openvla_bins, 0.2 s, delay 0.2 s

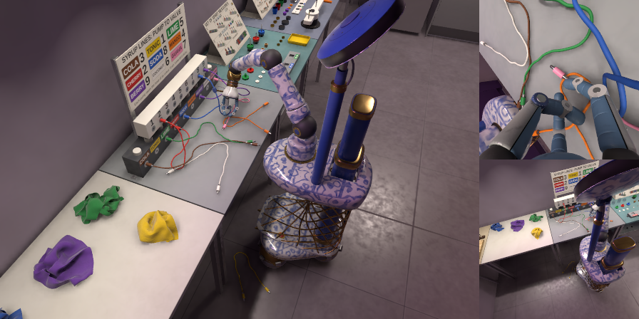R -69 -248 1915, -19 95 24, 31 -18 93, 26, tips 0 28 103, 15 9 147, -15 8 146. Base. Camera 2169, -1 -67 -74

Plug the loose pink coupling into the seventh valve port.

128 132 131 128 128 128 46 128 128 128 128 128 128 128 128 128 128 128 128
